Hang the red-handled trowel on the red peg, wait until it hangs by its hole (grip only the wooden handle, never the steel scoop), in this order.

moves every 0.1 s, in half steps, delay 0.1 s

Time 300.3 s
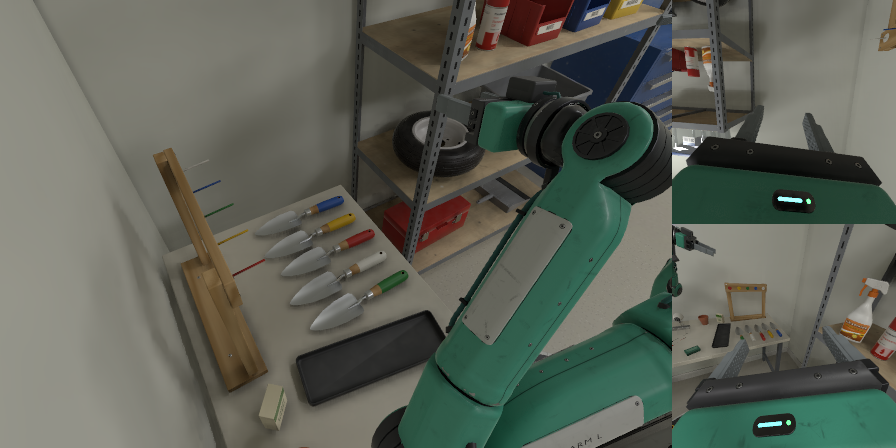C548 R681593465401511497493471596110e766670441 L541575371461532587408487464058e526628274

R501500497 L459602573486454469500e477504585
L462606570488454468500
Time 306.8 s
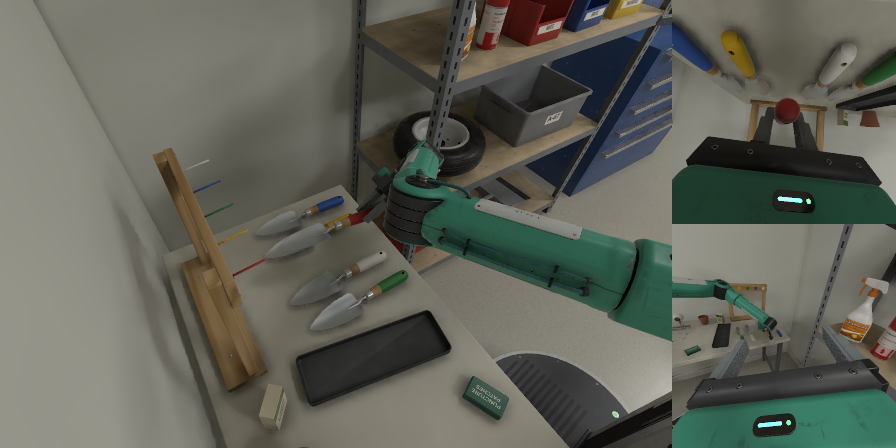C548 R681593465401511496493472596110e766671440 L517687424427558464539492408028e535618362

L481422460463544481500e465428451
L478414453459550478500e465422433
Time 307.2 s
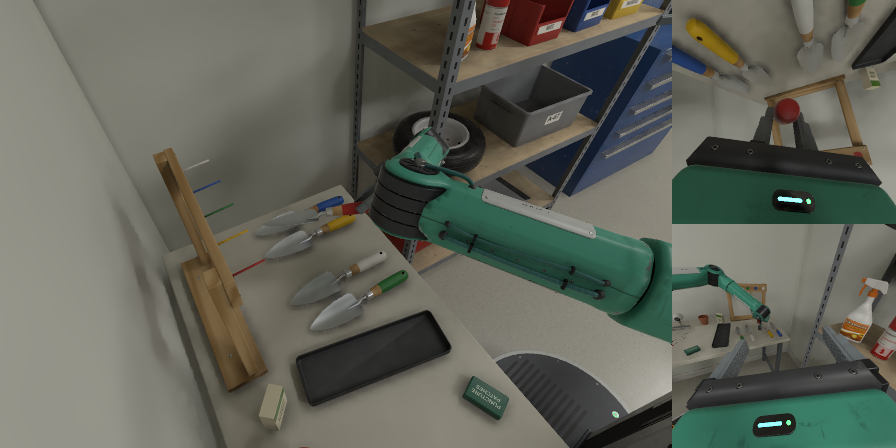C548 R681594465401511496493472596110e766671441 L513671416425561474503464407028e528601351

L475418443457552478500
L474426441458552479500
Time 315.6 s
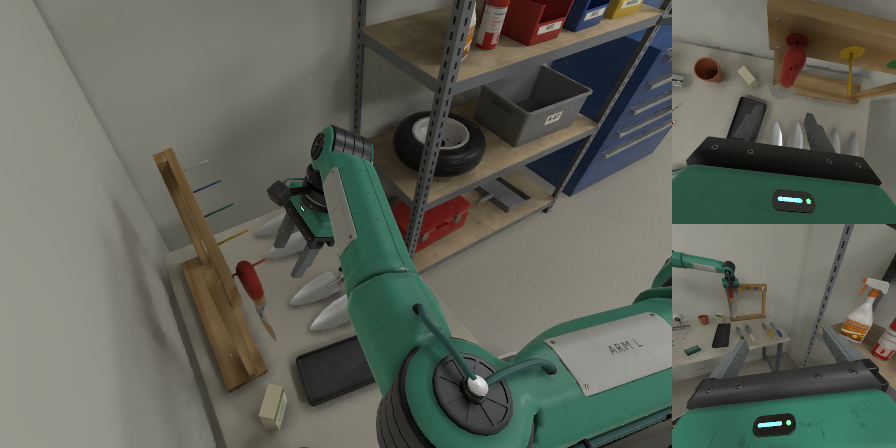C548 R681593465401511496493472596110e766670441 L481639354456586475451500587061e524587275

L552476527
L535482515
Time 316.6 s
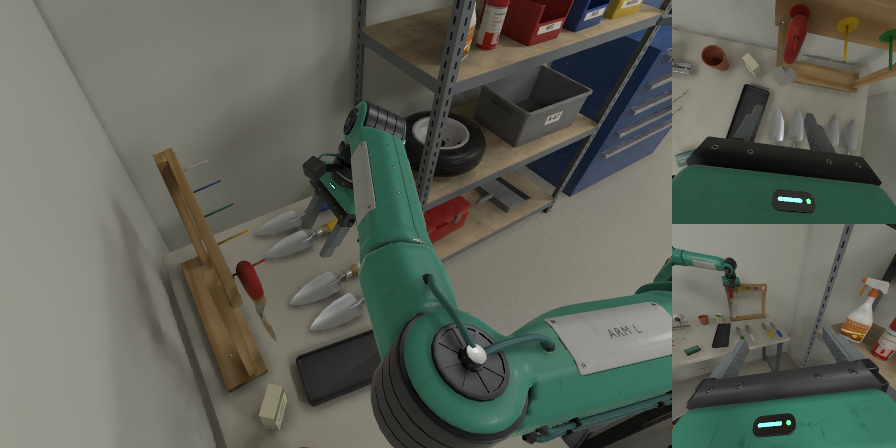C548 R681593465401511496493472596110e766670441 L491635359456586475451501587061e523584280

hold
hold
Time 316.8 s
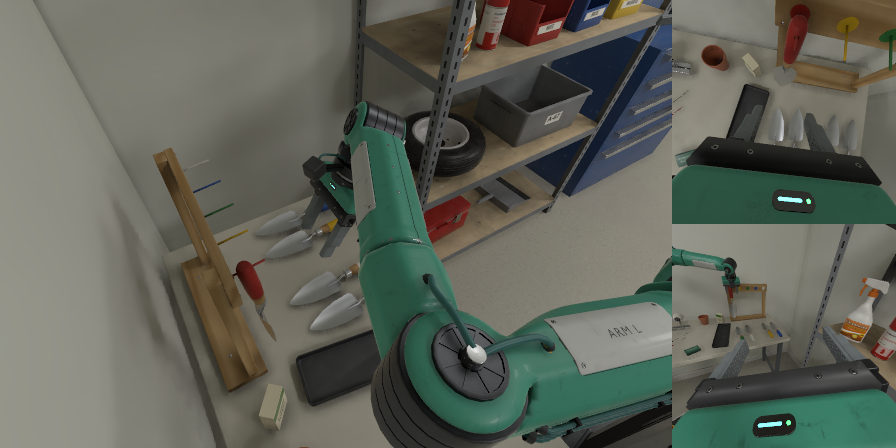C548 R681593465401511497493472596110e766671441 L491635359456586475451501587061e523584280

hold
hold
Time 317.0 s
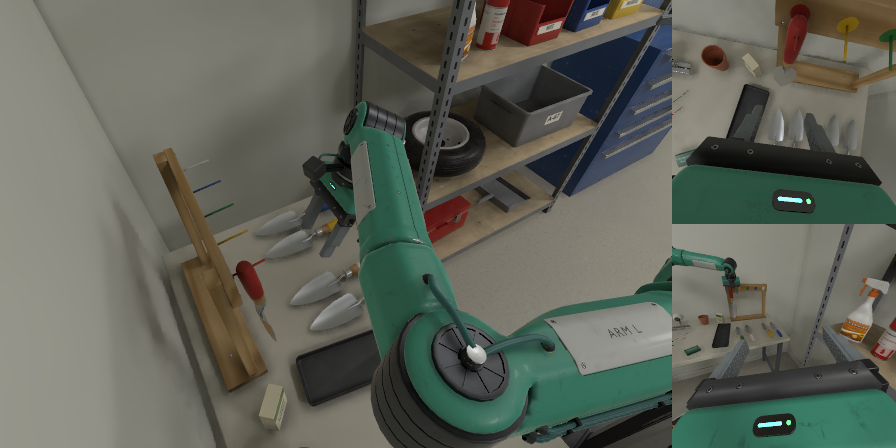C548 R681593465401511496493472596110e766671441 L491635359456586475451501587061e523584280

hold
hold
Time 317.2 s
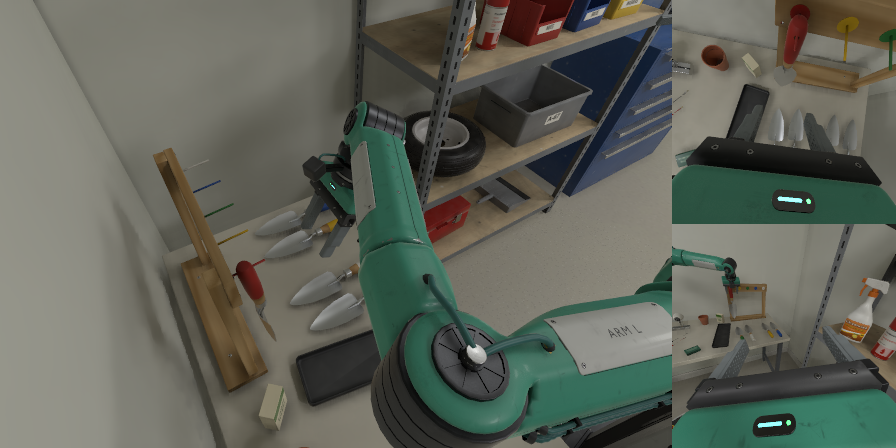C548 R681593465401511496493472596110e766671441 L491635359456586475451501587061e523584280

hold
hold
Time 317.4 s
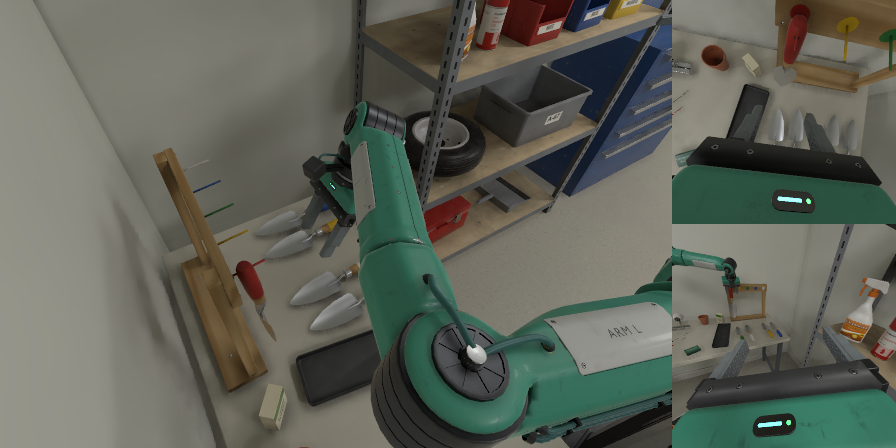C548 R681593465401511496493472596110e766671441 L491635359456586475451501587061e523584280

hold
hold
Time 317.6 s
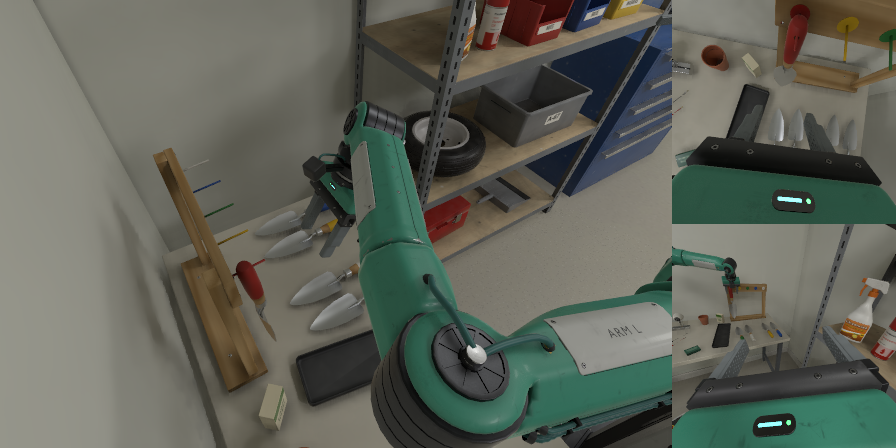C548 R681593465401511496493472596110e766671441 L491635359456586475451501587061e523584280

hold
hold
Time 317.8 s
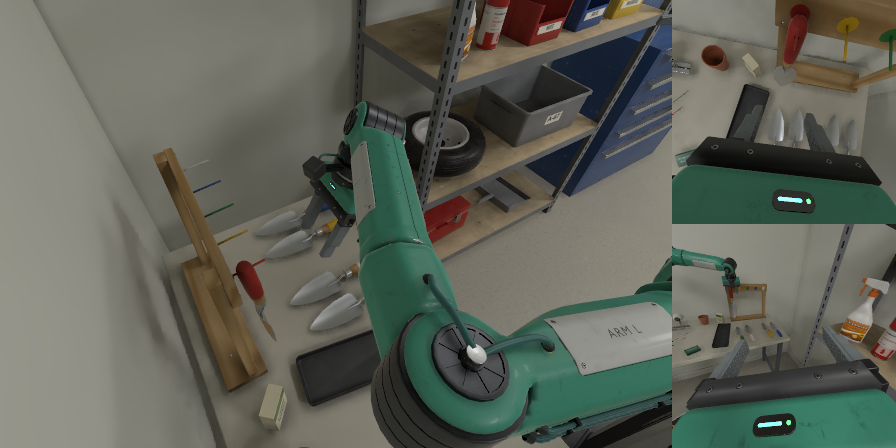C548 R681593465401511496493472596110e766671441 L491635359456586475451501587061e523584280

hold
hold
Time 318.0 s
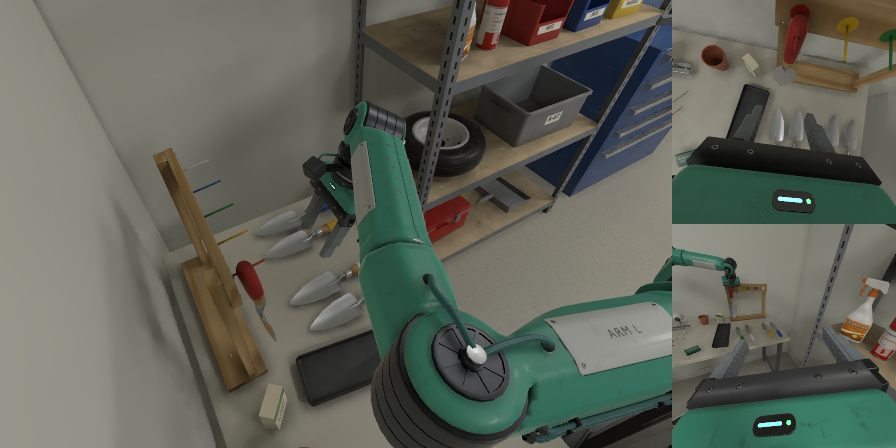C548 R681593465401511496493472596110e766671441 L491635359456586475451501587061e523584280

hold
hold
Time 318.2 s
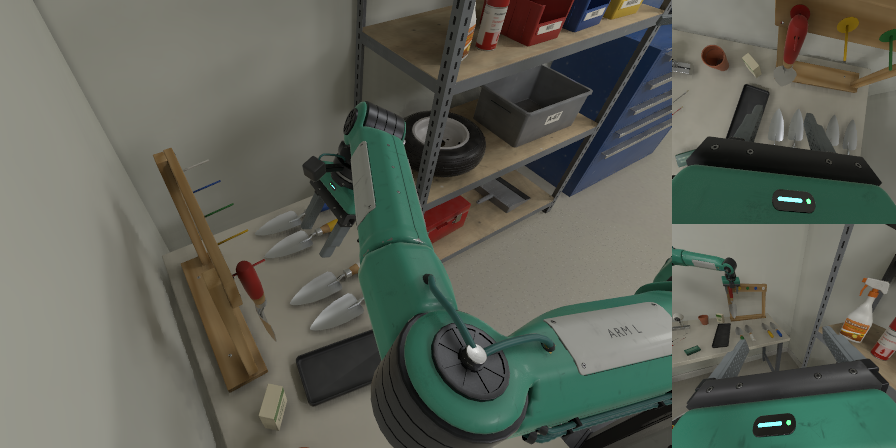C548 R681593465401511496493472596110e766670441 L491635359456586475451501587061e523584280

hold
hold
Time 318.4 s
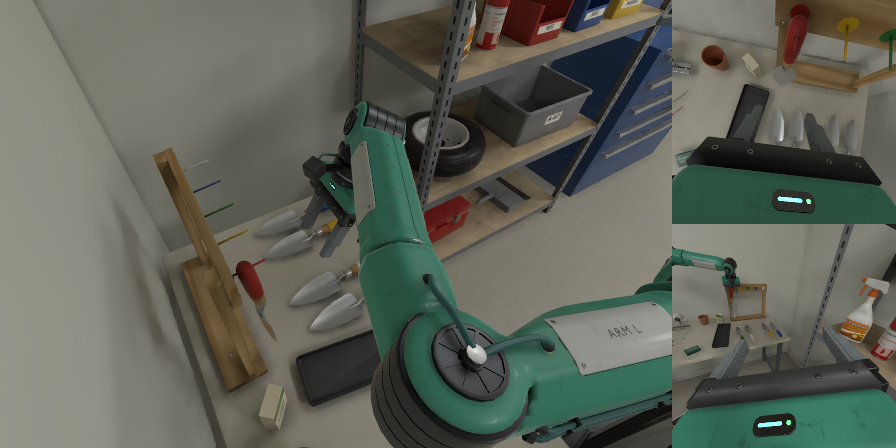C548 R681593465401511496493472596110e766670441 L491635359456586475451501587061e523584280

hold
hold
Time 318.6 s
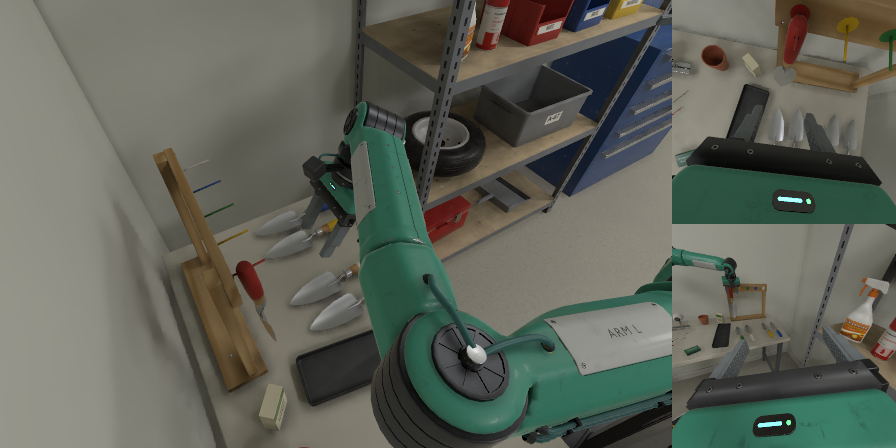C548 R681593465401511496493472596110e766670441 L491635359456586475451501587061e523584280

done
